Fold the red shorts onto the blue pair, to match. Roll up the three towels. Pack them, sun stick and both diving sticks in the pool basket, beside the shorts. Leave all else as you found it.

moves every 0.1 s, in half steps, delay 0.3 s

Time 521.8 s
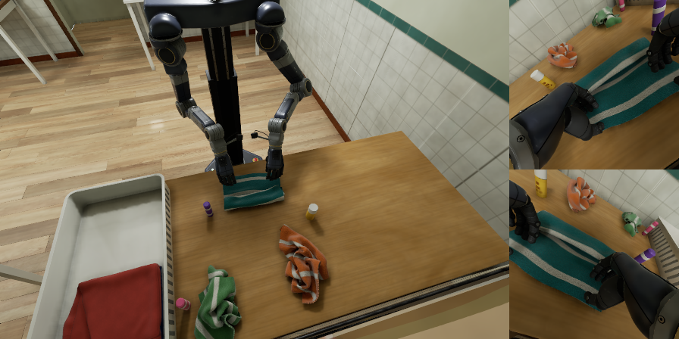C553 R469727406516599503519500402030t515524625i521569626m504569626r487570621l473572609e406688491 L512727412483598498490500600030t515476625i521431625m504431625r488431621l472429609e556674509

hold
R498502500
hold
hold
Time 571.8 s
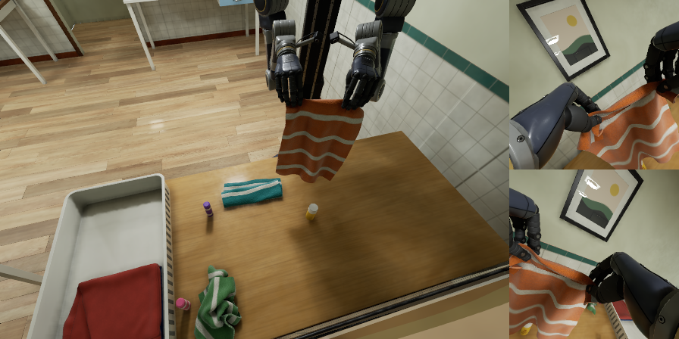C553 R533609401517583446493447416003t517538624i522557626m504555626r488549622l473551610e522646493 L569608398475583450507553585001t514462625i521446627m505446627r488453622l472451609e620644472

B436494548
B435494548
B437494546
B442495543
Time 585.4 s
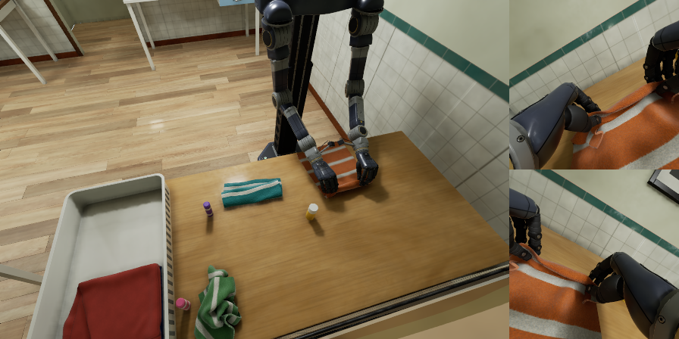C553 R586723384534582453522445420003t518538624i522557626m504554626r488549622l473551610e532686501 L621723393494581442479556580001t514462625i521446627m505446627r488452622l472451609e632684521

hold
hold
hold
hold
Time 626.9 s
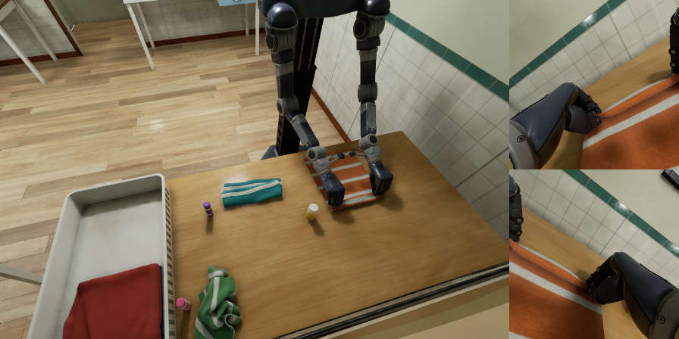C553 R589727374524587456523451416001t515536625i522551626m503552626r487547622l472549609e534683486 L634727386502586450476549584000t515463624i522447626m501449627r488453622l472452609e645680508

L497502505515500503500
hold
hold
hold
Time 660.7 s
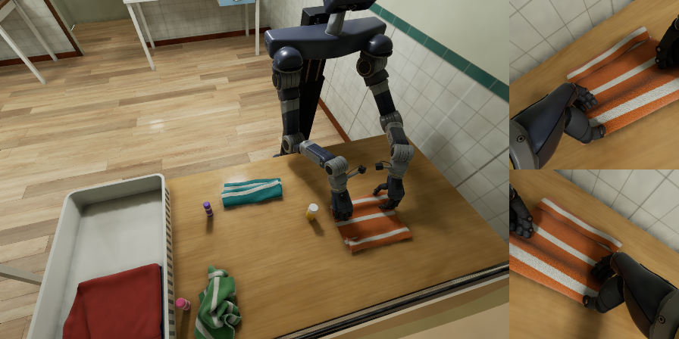C553 R592729366513597518525515404046t515516624i521577625m504577625r488577622l472580609e543706445 L636729378479597510475485596046t515483624i521423626m504423625r488423622l472421609e666696470

R500500502
R500502502 L500500502
R500504502
L498500502
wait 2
Rm500500501r500501500
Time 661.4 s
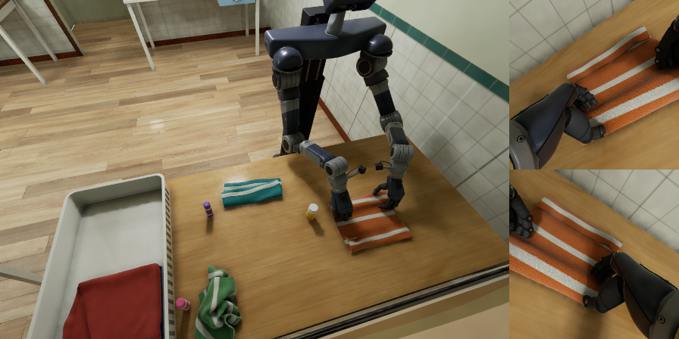C553 R592729366513598518525514404046t515516624i521577625m504577625r488577622l472580609e543706445 L636729378479597510475485596046t515483624i521423626m504423625r488423622l472421609e666696470

hold
R498500502502500500500t500505500i500496500m500495500r500495500l500496500 Lt500495500i500505500m500505500r500505500l500505500
R498500502504500499500 L500500500502500500500
R498502500504500499500t500505500i500495500m500495500r500495500l500496500 L500500500504500501500t500495500i500505500m500505500r500505500l500505500
R498500500504502501500t500504500i500496500m500495500r500495500l500496500 L500500500504500501500t500496500i500506500m500505500r500505500l500505500
R498500502506502501500t500504500i500496500m500495500r500495500l500496500 L500500502504500501500t500496500i500506500m500505500r500505500l500505500
R500500502506500501500t500504500i500496500m500495500r500495500l500496500 L498500502506500501500t500496500i500506500m500505500r500506500l500505500
R498500500506500501500t500505500i500496500m500495500r500495500l500495500 L498500500506500501500t499495500i500506500m500505500r500506500l500505500
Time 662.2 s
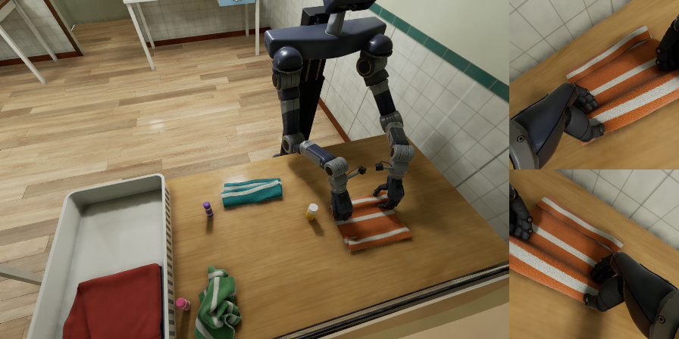C553 R592729366513597520525516404036t515521624i521572625m504572625r488572622l472575609e544705444 L636729378479597512476483596036t515479624i521428626m504428625r488428622l472426609e666695469

R498500500507500503500t500505500i500496500m500495500r500495500l500495500 L500498500507500503500t499495500i500506500m500505500r500506500l500505500
R500500500507500503500t500505500i500496500m500495500r500495500l500495500 L500500500509500502500t500495500i500506500m500505500r500506500l500505500
R500500500509500502500t500506500i500496500m500495500r500495500l500494500 L500500500509500502500t500494500i500506500m500505500r500506500l500505500
R500500500513500501500t500506500i500495500m500495500r500495500l500494500 L500500500511500502500t500494500i500507500m500505500r500506500l500505500
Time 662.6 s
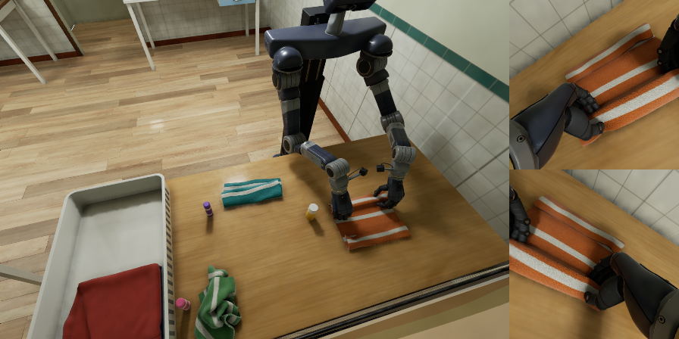C553 R592730366512596525524521405026t515525625i521567625m504565625r488565622l472570609e545704442 L636729378478596516476479595024t515475625i521436626m504435625r488436622l472433609e666693467

R500500500515500503500t500507499i500495500m500495500r500495500l500494500 L500500500513500503500t500492499i500508499m500505500r500506500l500505500
R500502498515500505500t500508499i500494500m500494500r500495500l500494500 L502500500517500504500t500496499i500509499m500506500r500506499l500505500
R500502498517500504500t500504499i500494500m500494499r500495500l501494500 L500502498519500504500i500506499m500506500r500507499l500505500
R500502500515500503500i500493499m500493499r500495500l501494500 L500502500515500503500i500504499m500506500r500506499l500505500
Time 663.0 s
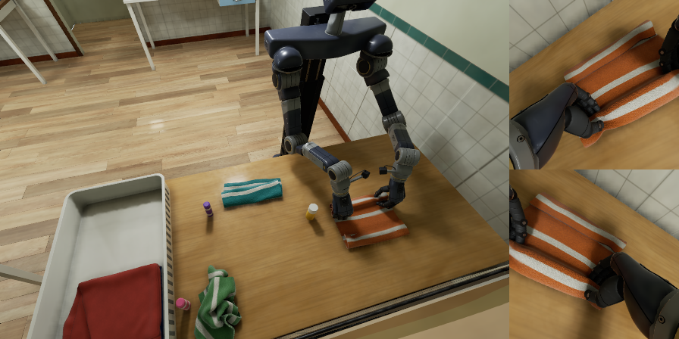C553 R592729366511594533523530407019t515528625i521563626m504561626r488559622l472562610e546701438 L636729377476594524476471593017t515473626i521441627m504440626r488442622l472439609e665690463

R498502502509500502500i500492499m500499499r500494500l500494500 Lm500507499r500505500l500505500
Ri500493499r500494500l500494500 Lm500507499r500504500l501505500
Ri499493499r500494499l500495500 Lt501493499i499504499l501505500
Ri499493499 Lt502483496i499510497m500504498
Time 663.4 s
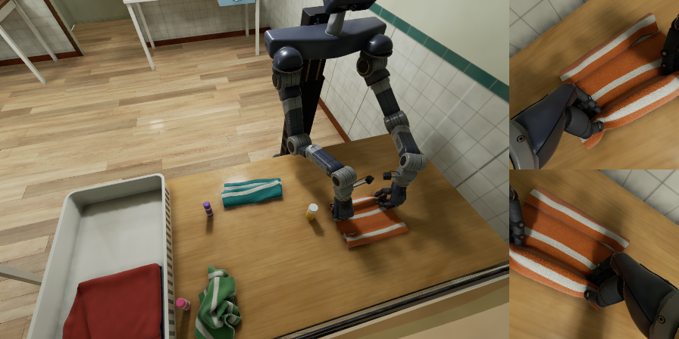C553 R592730366508590543522541411017t516526626i521558626m504557626r488553622l473555610e548697433 L636730377474590535477459589015t514475625i522444627m504446627r487450622l472446609e664686458

Ri500492499 Lt503471491i498517494m501507496
Rt499508499i500495499r500501500l500501499 Lt505464485i498521491m501510494
Rt500520495i499492497m500496499r500501500 Li498521491
Rt501532489i498487494m500493497l500501500
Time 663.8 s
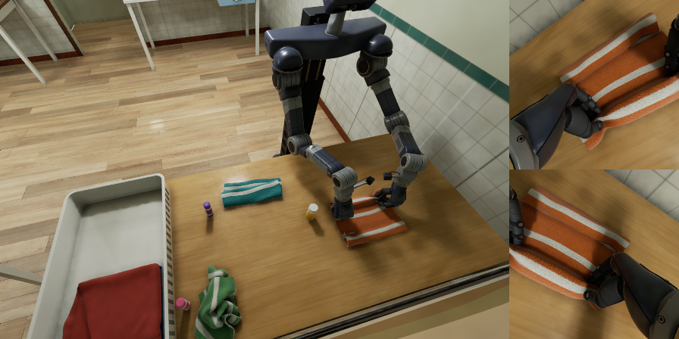C553 R592730366508590544522541412015t516526626i521553626m504558625r487548622l472549610e548697433 L636730377474590535477459589007t514470625i522445627m504449626r487453622l473451609e664686458

Rt502538484i498482491m500491496r500499500
Rt502534485l500499500 Lt505468486i498522490m501512494
hold
Ri498481492m501492497r500498499
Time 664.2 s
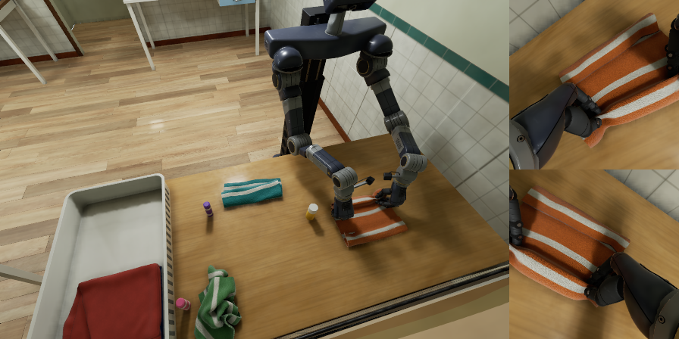C553 R592730366508590544522541412006t517533625i521551626m504556625r487549622l472550609e548697433 L636730377474590534477460589004t513467624i521446627m504448626r487452622l473451609e664686458

Lm498512494
R498496502496500499500t501533485i498480491 L498496502498500500500
R499486504487498497500t501534485i496480491m500491496 L497486505487498497500
R497476507476496495500 L496474511476496495500i496521491
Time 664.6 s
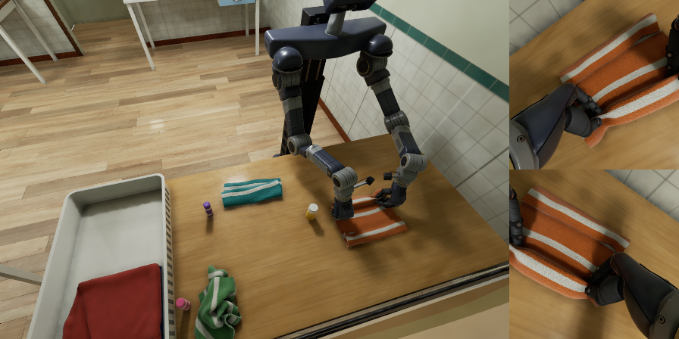C553 R592730366508590544522541412005t518534625i522552626m504555625r487548622l472549609e548697433 L636730377474590534477460589004t514467624i523446627m507448626r487452622l473451609e664686458

R498468509472496494500 L495466515474498493500t505468486
R496464511472498494500 L495466515474498491500
R497464513470500492500t501534485 L495466515472498492500t505467486i496522490
R495462515469500490500 L495462515470500492500e510524539
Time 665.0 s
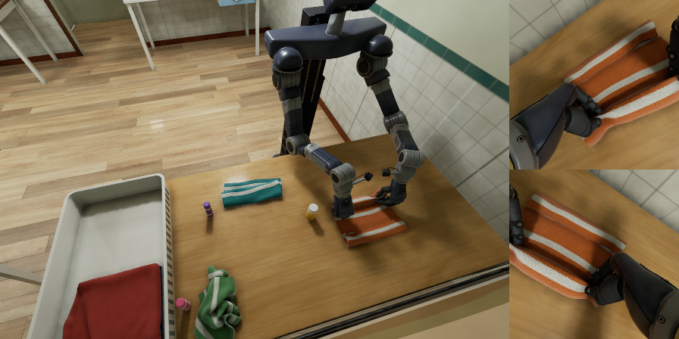C553 R591726366509594532525529408004t518534625i522551626m503555625r487548622l472549609e546702439 L636726378476594523475471592004t514466624i523446627m505448627r487452622l473451609e666691464

R496460517469500490500 L496458517470500492500m500514493e508522539
R494456520470500492500 L494456520470500492500e502522538
R493452524472500492500 L493454524470500492500e500522537
R492450528472500492500m502490496 L492452528472502492500
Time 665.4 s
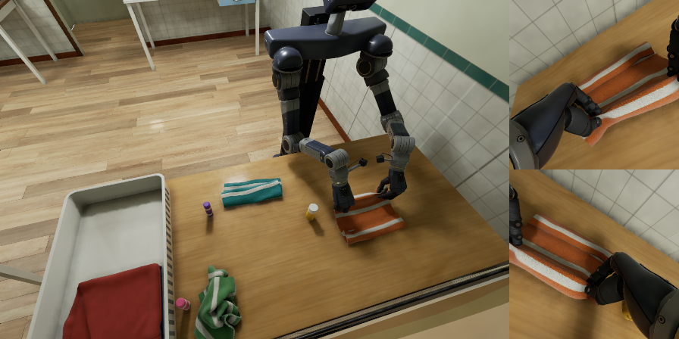C553 R591718368516598509527505404004t518535625i522552626m503555625r487548622l472549609e542708448 L635718380482598501473494596004t513465624i521445627m505447627r487452622l473451609e668697473

R491448533472500494500i497479490 L491446533474500493500
R490446537474498493500 L489444535474500493500
R489444541474498491500i497478490 L488444539474500491500i498525489
R489444543474500493500 L487444542474500491500
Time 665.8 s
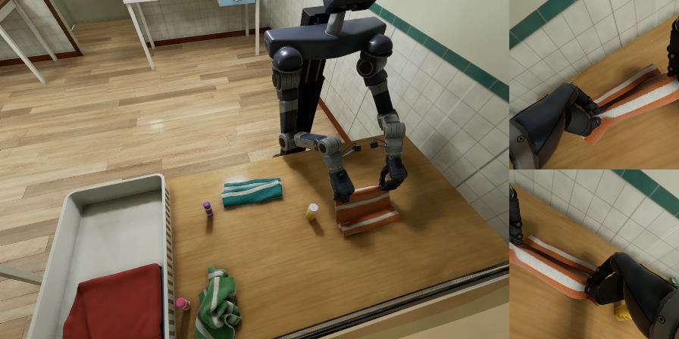C553 R590708373521597487526482405004t519535625i522552626m504555626r487548622l472549609e539712457 L634707385488597479474518595004t513464624i521444627m504446628r487452622l473451609e667702482

R489446541478500494500 L489446541478500494500
R488448539480500494500 L488448539480500494500
R490450539482500494500 L488450539483500496500e497506515
R489452541485500495500 L489452541485500497500
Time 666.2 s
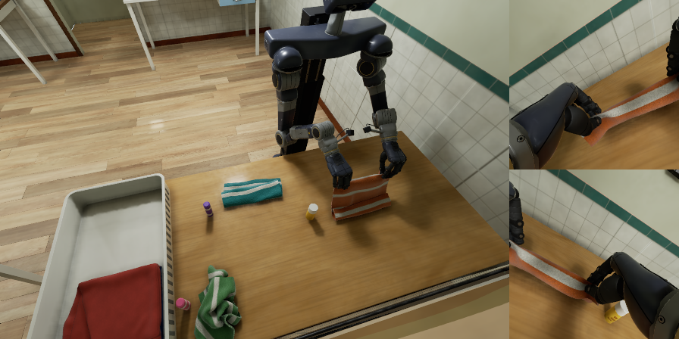C553 R588695381526591469525462411003t519536624i521554627m505556626r487548622l472549609e536715465 L631695393493591459475538589003t514464624i522445627m504446628r487452622l473451609e664707489

R489452541487500497500m500489494 L489452541487500495500
R489452543487500497500 L489452541487500495500i497523490
R487452544485500495500 L487452544487500497500
R488458539487500497500 L489458541487500497500
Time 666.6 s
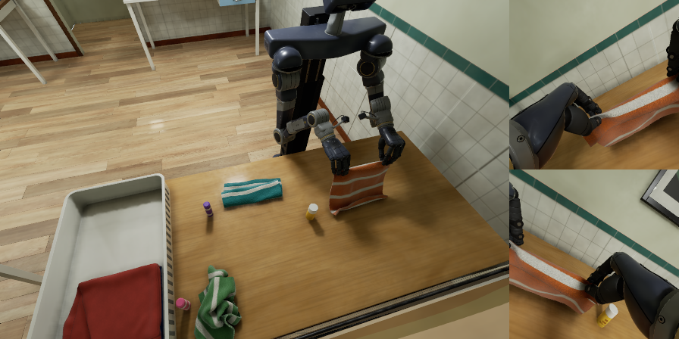C553 R585684389530585457523450417003t519537624i521554627m505556627r487548622l472549609e534716470 L629683401496585448476550583003t514464624i522447627m504446628r487452622l473451609e662708492

R493474524 L493476524
R498492509498500498500 L497492507
hold
hold
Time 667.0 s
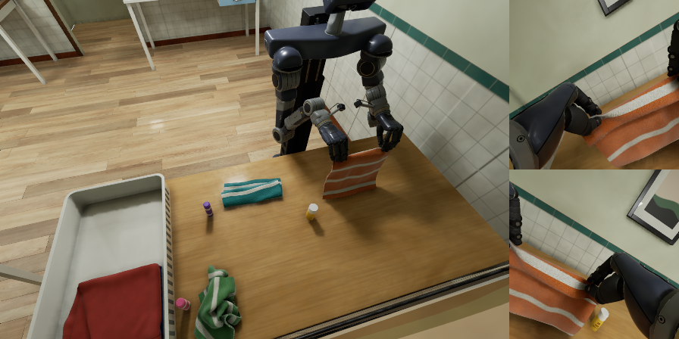C553 R583674398532580449522442422003t519537624i521554627m504556626r487548622l472549609e534716471 L627674409499580440478559578002t513464624i522449626m504447628r487452622l473451609e661709492

hold
R498498502
hold
hold
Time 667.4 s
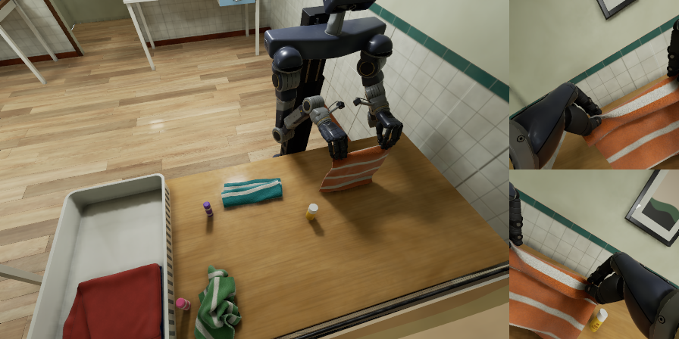C553 R583674398532580449521441422003t519537624i521554627m504556626r487548622l472549609e533716472 L627673409499580440478558578002t513464624i522449626m504447628r487452622l473451609e661709492

hold
hold
hold
hold
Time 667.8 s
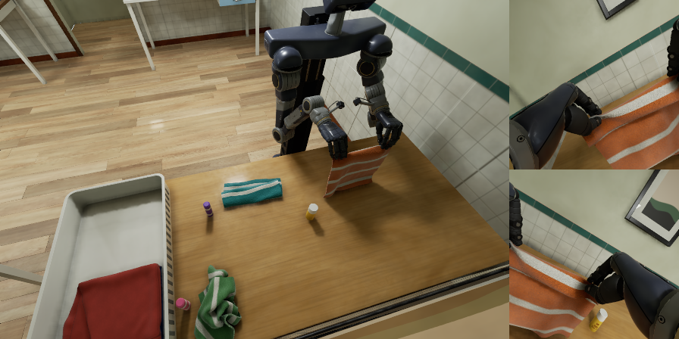C553 R583674398532580449521441422003t519537624i521554627m504556626r487548622l472549609e534716472 L627673409499580440478558578001t513464624i522449626m504447628r487452622l473451609e661709492

hold
hold
hold
hold
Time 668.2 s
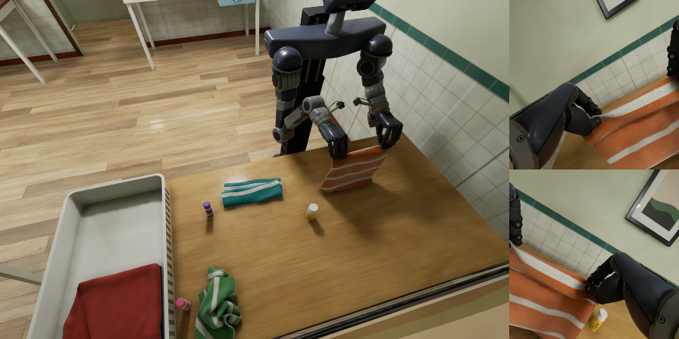C553 R583674398532580449521441422003t519537624i521554627m504556626r487548622l472549609e534716472 L627673409499580440478558578002t513464624i522449626m504447628r487452622l473451609e661709492

hold
hold
hold
hold
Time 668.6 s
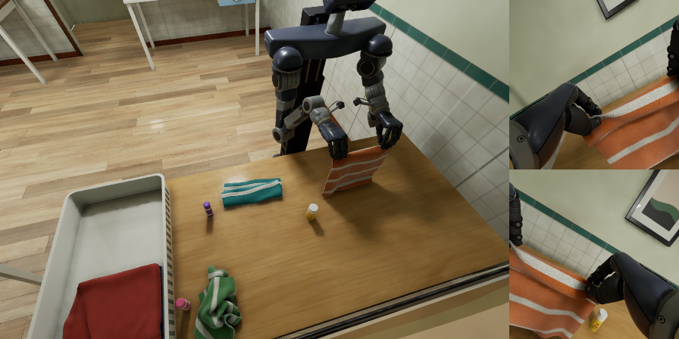C553 R583674398532580449521441422003t519537624i521554627m504556626r487548622l472549609e534716472 L627673409499580440478558578002t513464624i522449626m504447628r487452622l473451609e661709492

hold
hold
hold
hold
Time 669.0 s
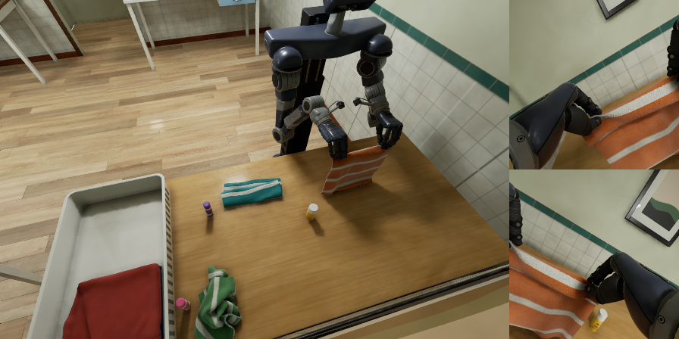C553 R583674398532580449521441422003t519537624i521554627m504556626r487548622l472549609e534716472 L627673409499580440478558578002t513464624i522449626m504447628r487452622l473451609e661709492

hold
hold
hold
hold
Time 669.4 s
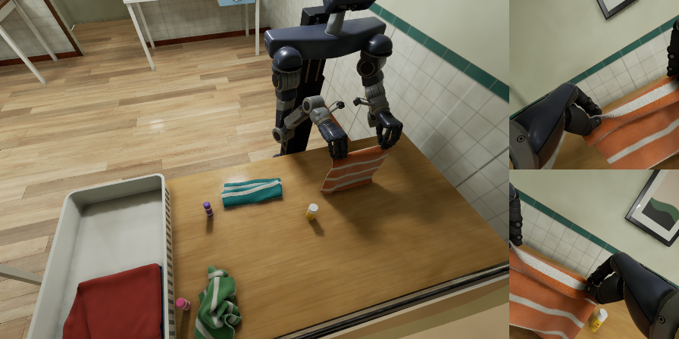C553 R583674398532580449521441422003t519537624i521554627m504556626r487548622l472549609e534716472 L627673409499580440478558578002t513464624i522449626m504447628r487452622l473451609e661709492

hold
hold
hold
hold
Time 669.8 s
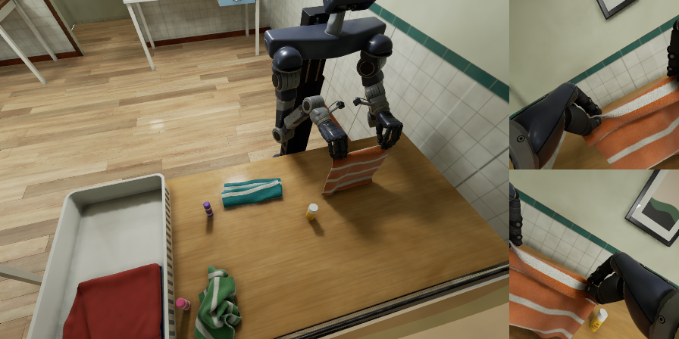C553 R583674398532580449521441422003t519537624i521554627m504556626r487548622l472549609e534716472 L627673409499580440478558578002t513464624i522449626m504447628r487452622l473451609e661709492

hold
hold
hold
hold
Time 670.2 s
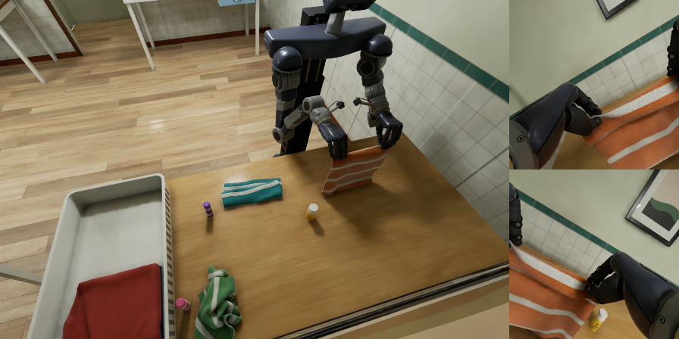C553 R583674398532580449521441422003t519537624i521554627m504556626r487548622l472549609e534716472 L627673409499580440478558578002t513464624i522449626m504447628r487452622l473451609e661709492

hold
R499480504498500500500 L497482507498500498500
R497464505496500499500 L498468509496502499500
R497468505496500499500 L499470506496502499500
R498480502496500501500 L499480504496500499500
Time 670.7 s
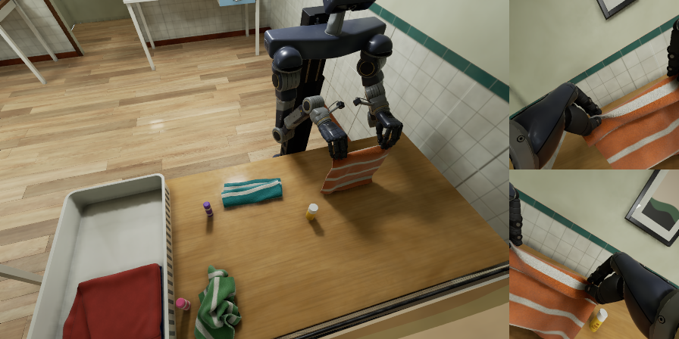C553 R583673398532580449521441422003t519537624i521554627m504556626r487548622l472549609e534716470 L627673409499580440478558578001t513464624i522449626m504447628r487452622l473451609e662708490

R500492498494500499500 L500494498493500497500e505498505
R502504491491500498500 L502504491493500497500e499508525
R503514485 L503512487493500497500
R504518483496500499500 L504518483
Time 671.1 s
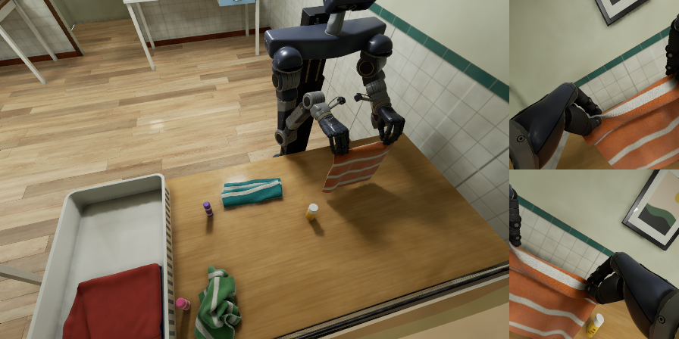C553 R583667398533578446521439424003t519537624i521554627m504556626r487548622l472549609e536715466 L627668410499578437479562576001t514464624i522449626m504447628r487452622l473451609e664706488

R504520481493500497500 L506522478496500499500
R504524479 L506522478
R506526478496500499500 L506526480496500499500
R505526476496500499500 L506526478496500499500
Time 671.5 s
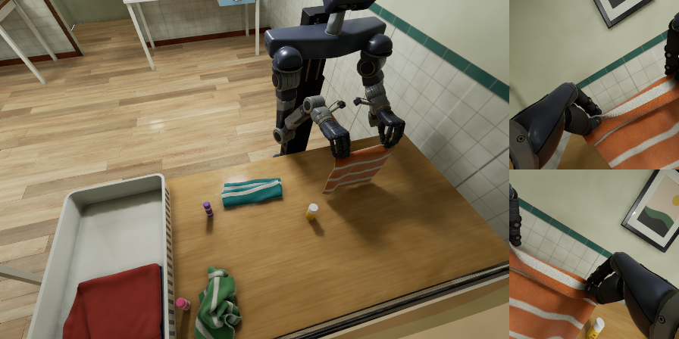C553 R584671394534575443521435427003t519537624i521554627m504556626r487548622l472549609e533716473 L628671406500575434480565574001t514464624i522449626m504446628r487452622l473451609e661709495

R505528476496500499500 L505528476496500499500
R507530474496500499500 L509530474496500499500
R508534470496502499500 L508534470496500499500e488506521
R509534467495502497500 L509536467496500499500e491504514
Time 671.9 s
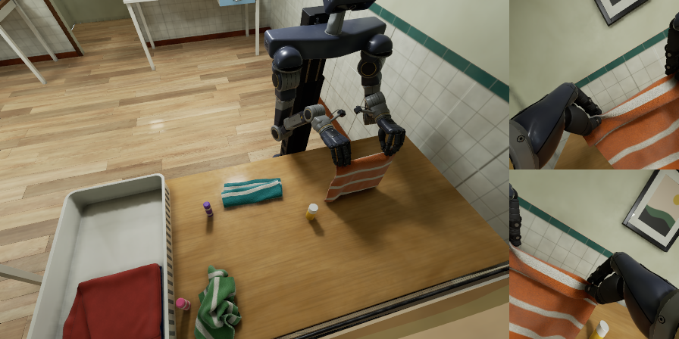C553 R585677388534573441520433429003t519537624i521554627m504556626r487548622l472549609e531717477 L629677401501573432481567572001t514464624i522449626m504446628r487452622l473451609e656712501

R509536465493500497500 L509536465496500499500e490506510
R509538465 L509536465496500499500e492504508
R509538465496500499500 L509536465494500499500e493502506
R509536465494500499500 L509538465494500499500m501516492
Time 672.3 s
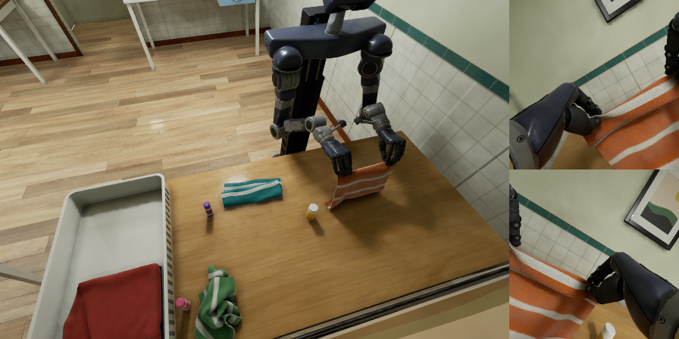C553 R588684381535571439519431431003t519537624i521554627m504556626r487548622l472549609e530717480 L632685393501571430481569570001t514464624i522449626m504446628r487452622l473451609e654713505

R509536465494500499500 L509536467496500499500
R509534465495500497500 L509534467496500499500
R507534468495500497500 L511534467496500499500t506469486
R507534468496500499500 L509534467496500499500
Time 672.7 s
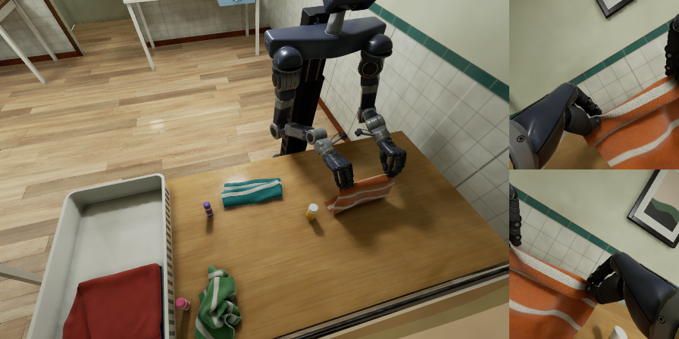C553 R590693372535569436519428433003t519537624i521554627m504556627r487548622l472549609e530717479 L634693385502569427482572567000t513464624i521450626m501447628r487452622l473451609e653714505

R507534466496500499500 L509534467496500499500
R507534466496500499500 L511536465496498499500
R509534467496500499500 L511536465496498499500
R509534467496500499500 L509534467496500499500
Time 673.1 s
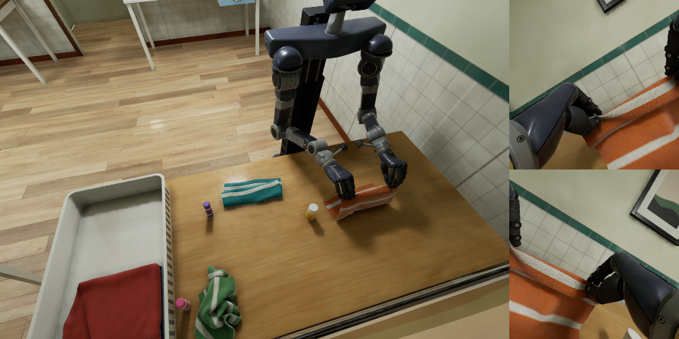C553 R592701364536566435518426435003t519537624i521554627m504556627r487548622l472549609e531717476 L636701377502566425483574565000t512464624i521450626m501448628r487452622l473451609e652713502

R507534466496500499500 L510532469496500499500
R507532468496502499500 L508530470
R504520483 L504518483498500498500
hold
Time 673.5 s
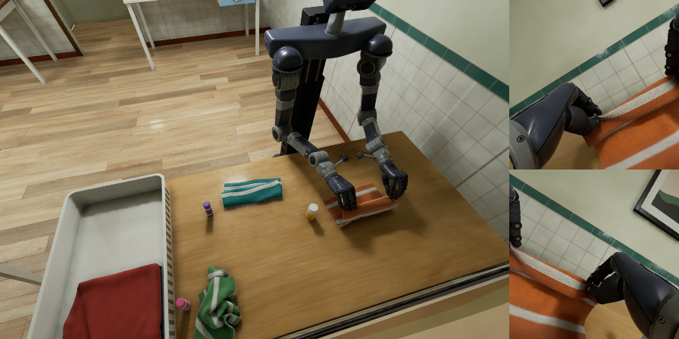C553 R594709356537564433518424437003t519537624i521554627m504556627r487548622l472549609e533716472 L638709368503564423483576563000t512464624i521450626m501448628r487452622l473451609e651713498

L501500504
hold
R498498500
hold
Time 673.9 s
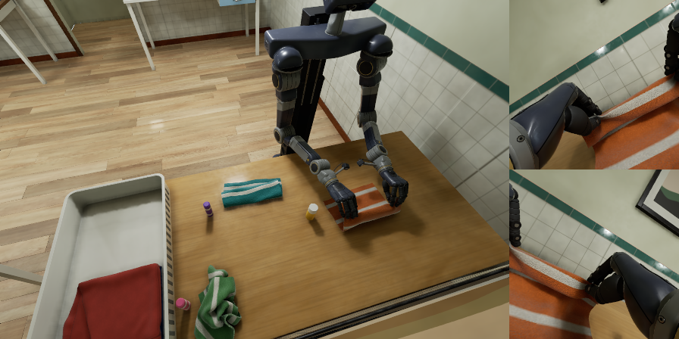C553 R595713353537563432517423438003t519537624i521554627m504556627r487548622l472549609e535716471 L639713365503563423484577562000t512464624i521450626m501448628r487452622l473451609e650713497

R500500498 L500498500
R500504490498498500500 L503502493498498500500
R504510481496496499500 L505508485498496500500
R505512474 L506512480498496500500
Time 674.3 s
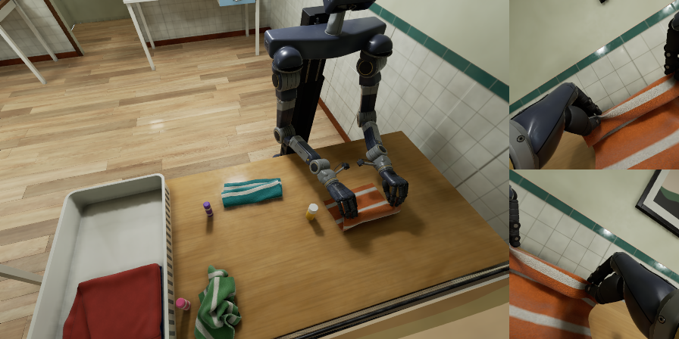C553 R595713353536563432517423438003t519537624i521554627m504556627r487548622l472549609e535716470 L639713365503563423484577562000t512464624i521450626m501448628r487452622l473451609e650713497

R507512474498496498500 L506512478496496499500
R505510476496496499500 L506510480496496499500
R503512477 L504510483498496500500
R507510476498496498500 L506510482500496500500
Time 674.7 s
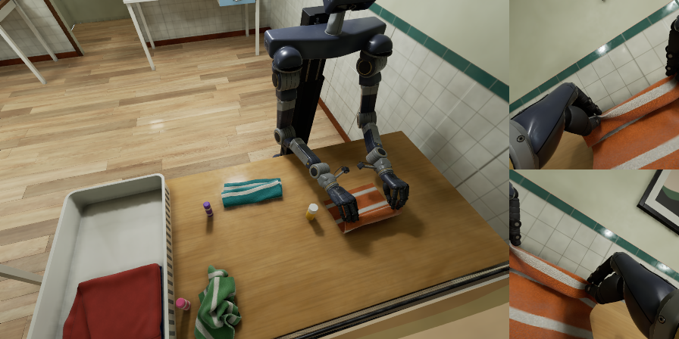C553 R597715348538562432518422440003t519537624i521554627m504556627r487548622l472549609e535715465 L640715361505562422482578560000t512464624i521450626m501448628r487452622l473451609e648713493

R507510474 L506510480500496498500
R504510472500496500500 L504510481500494500500
R505508476500496500500 L504510483
R501504485
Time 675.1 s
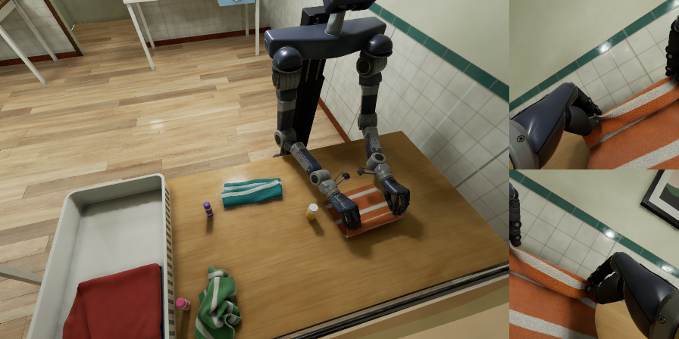C553 R598718342541560431519421442003t519537624i521554627m504556627r487548622l472549609e535713459 L642718356507561421481578559000t512464624i521450626m501448628r487452622l473451609e649711488

L502500500
hold
hold
R499504506498498500500 L497502507498498498500
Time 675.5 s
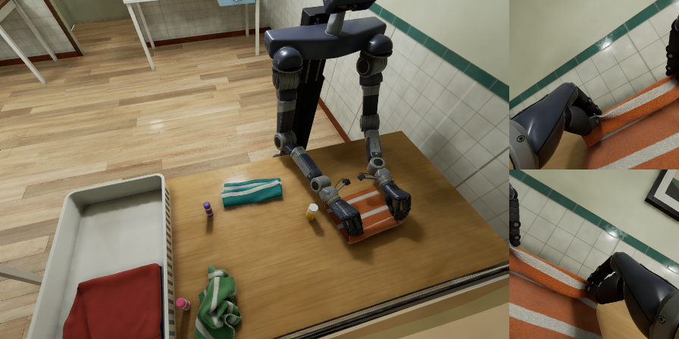C553 R599720337542561432520421442003t519537624i521554627m504556627r487548622l472549609e534712455 L642720353509561421479578559000t512464624i521450626m501448628r487452622l473451609e649710485

R498508511 L497506513495496497500
R497508513498498498500 L495508515
R497506513 L495508515498498498500
R495508513 L495508515
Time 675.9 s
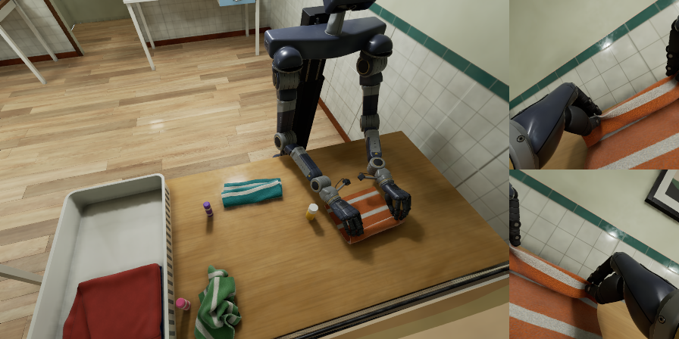C553 R599721338542560432521421443003t519537624i521554627m504556627r487548622l472549609e534712455 L642720353510560421479579558000t512464624i521450626m501448628r487452622l473451609e649711486

R495508515 L497508515
R497506515500498500500 L497508515502500502500
R497506515502498502500 L497506515
R495508515 L497506515
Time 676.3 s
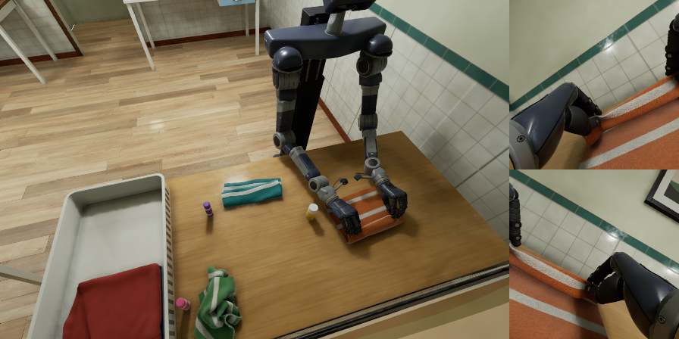C553 R599723341543560432521420443003t519537624i521554627m504556627r487548622l472549609e533713458 L641722356511559420479580556000t512464624i521450626m501448628r487452622l473451609e648712489

R495506515502500500500 L495506515502500500500
R495504515502500502500 L495504515504500501500
R495504515505500503500 L495504515505500503500
R495504515506500501500 L496504517504500501500
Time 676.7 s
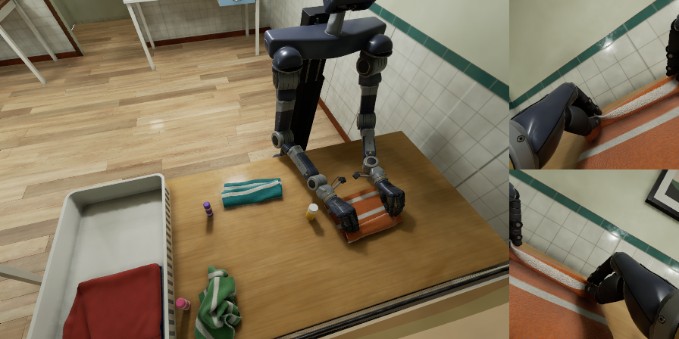C553 R598725344544561434522421442003t519537624i521554627m504556626r487548622l472549609e531714460 L641725359511560421479579557000t512464624i521450626m501448628r487452622l473451609e647713492

R495504515504500501500 L498502517504498501500
R496504517505500503500 L497504515505498503500
R495502515505500503500 L495504515505500503500
R496502509
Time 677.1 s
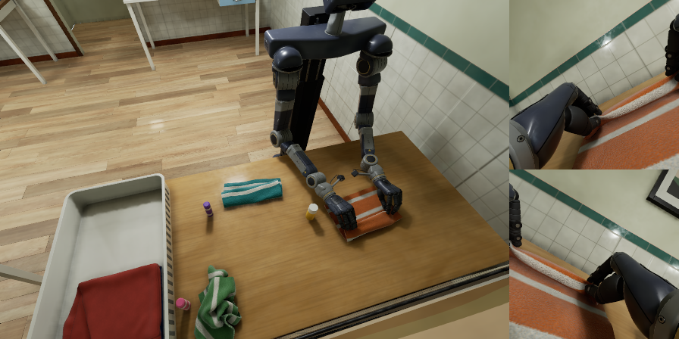C553 R597726347543564436523424439003t519537624i521554627m504556626r487548622l472549609e529714462 L640726363510563423478577560000t512464624i521450625m501448628r487452622l473451609e645714495

L499500504502500500500
R500500502
hold
R500498502502500500500 Lt506469487m504514492l500499500
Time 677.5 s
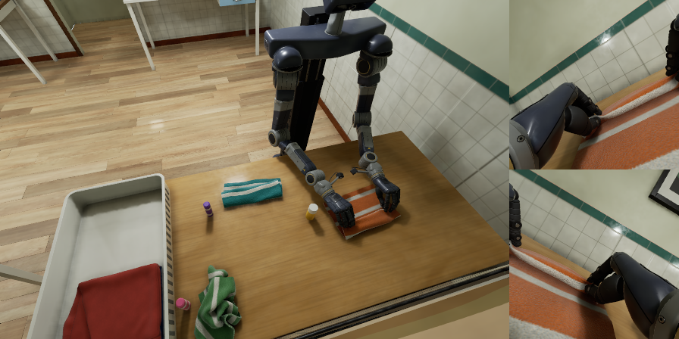C553 R596727349542566437524425438003t519537624i521554627m504556626r487548622l472549609e527714463 L639726365510565425477575562000t512464624i521450625m501448628r487452622l473451609e644715497

R500496500509502502500t498520492i499487495m501497497r500506501l498506501 L500498502507500503500t505480492i499507497m503506495r500494501l498494501
R498496500513502505500t496497499i500508500m500510499r500516501l498516502 L502496502513500505500t503502500i500489501m503489498r499484501l497481502
R498498502515500505500t496482501i500518500m500518500r499522500l499523501 L501496504516500507500t503518501i500476500m502483497r499478500l499474500
R497500507515500505500t496479500i499519499m500514499r500521500l502522499 L499498506516500507500t503522501i499476499m502483498r500479499l501481499
